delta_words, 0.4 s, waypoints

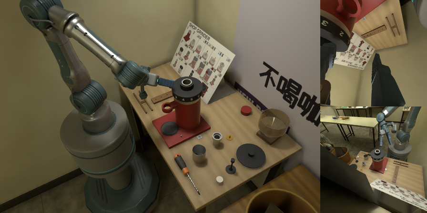R -106 688 816, 17 69 70, -94 -11 33, 85. Base. Camera 980, -7 73 68, 100 10 0

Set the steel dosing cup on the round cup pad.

R right 75 down 58 near 95 cw 16 tipright 3 close 9 B500500500
